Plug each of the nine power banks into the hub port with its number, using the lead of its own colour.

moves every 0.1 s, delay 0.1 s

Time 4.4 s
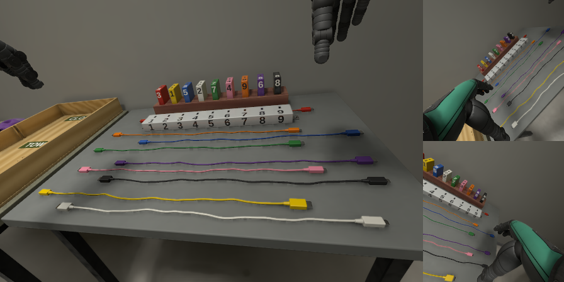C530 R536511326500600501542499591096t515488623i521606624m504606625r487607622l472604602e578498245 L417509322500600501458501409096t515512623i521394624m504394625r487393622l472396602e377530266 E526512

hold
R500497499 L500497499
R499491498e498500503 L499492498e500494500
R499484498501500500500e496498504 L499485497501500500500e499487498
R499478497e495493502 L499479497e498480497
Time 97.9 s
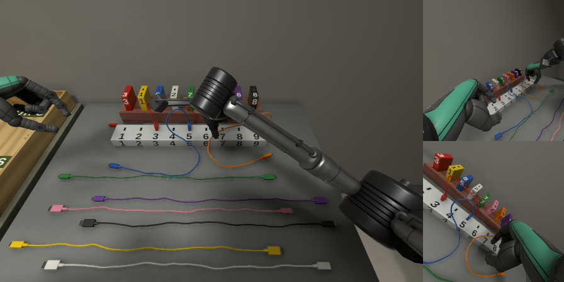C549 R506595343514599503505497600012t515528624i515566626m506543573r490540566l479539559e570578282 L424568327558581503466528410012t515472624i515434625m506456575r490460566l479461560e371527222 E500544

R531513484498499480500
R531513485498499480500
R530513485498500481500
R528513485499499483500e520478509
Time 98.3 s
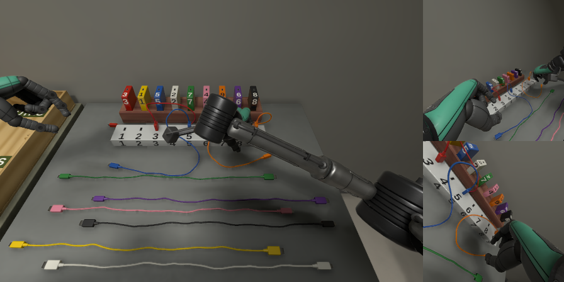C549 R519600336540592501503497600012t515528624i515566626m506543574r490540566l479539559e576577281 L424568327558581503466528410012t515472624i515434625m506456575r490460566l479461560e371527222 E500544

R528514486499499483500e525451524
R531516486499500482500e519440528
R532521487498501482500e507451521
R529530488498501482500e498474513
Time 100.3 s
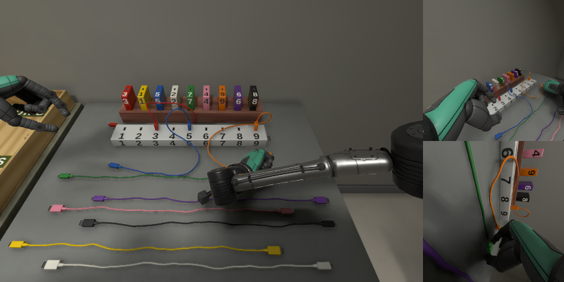C549 R541624326578563499502500600012t514527624i515566626m506543574r490540566l479539559e580558291 L424568327558581503466528410012t515472624i515434625m506456575r490460566l479461560e371527222 E500544

hold
Rt501501500
Rt501503500i501496500
Rt501505500i501494500
hold
Rt500505500i501492499
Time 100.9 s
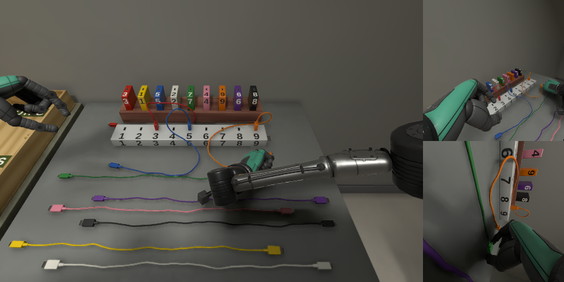C549 R541624326578563499501499600009t515530624i515565626m506543574r490540566l479539559e580558291 L424568327558581503466528410012t515472624i515434625m506456575r490460566l479461560e371527222 E500544

Rt500505500i501491499
Rt500505500i501491499
Rt501503499i501492498
Rt501507497i502489496m500500498r500500498l500500498
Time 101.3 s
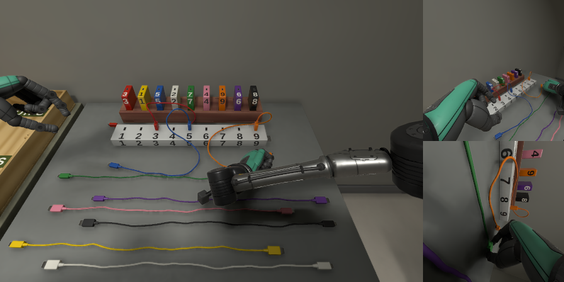C549 R541624327578563500501499600005t515533625i515563627m506543574r490540566l479539559e580558291 L424568327558581503466528410012t515472624i515434625m506456575r490460566l479461560e371527222 E500544

Rt502511496i503485495m500500497r500500497l501500497
Rt501510497m500500497
R501501498t501510497m500500497r500500497l501501497
R501496498m500500497r500500497
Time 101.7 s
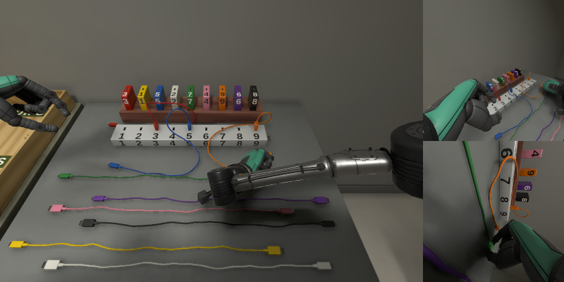C549 R541624327578563500501499600004t515534624i515562626m506543571r490540563l479539557e580558291 L424568327558581503466528410012t515472624i515434625m506456575r490460566l479461560e371527222 E500544

R501489499m500500497l500500498
R500484501t501509497i501488496m500500497r500500497l500500498
R500484500t501506499i501492498m500500497l500501498
R500490500t501505499i501493498r500501498
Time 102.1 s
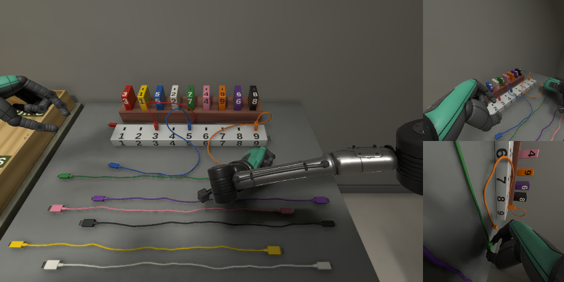C549 R541620326578563499501500600004t515533624i516561626m507544567r490540559l479540554e582556291 L424568327558581503466528410012t515472624i515434625m506456575r490460566l479461560e371527222 E500544

Rm500501499r500502500l500501500
R500499500m500501500l500500501
Rt500507498i500494498m500500501
R501500499t501509498i501492498
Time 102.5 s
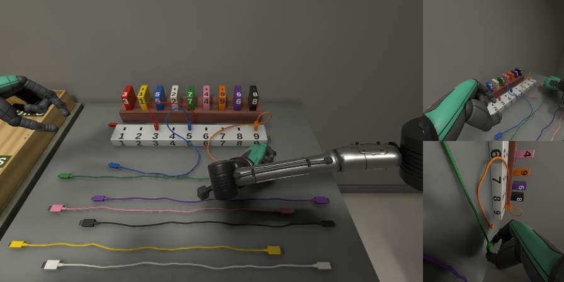C549 R541618326578563499501500600005t515532625i516561626m507544566r490542559l478541553e582555292 L424568327558581503466528410012t515472624i515434625m506456575r490460566l479461560e371527222 E500544

R503498496500500501500t501511497i501490497m500500499r500500499l500500499
R506498492501500502500i501489497m500501498r500501498l500501498
R506505492
R505514494501501501500m500501498r499501498e501504497
